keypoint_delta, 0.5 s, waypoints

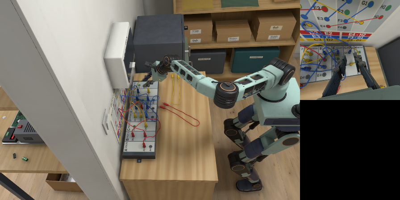R -130 1077 1072, -56 78 28, -4 -36 93, 28. Base. Camera 2005, -7 75 65, 100 10 0

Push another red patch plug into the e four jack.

R535536475510501525470475495 B500500500
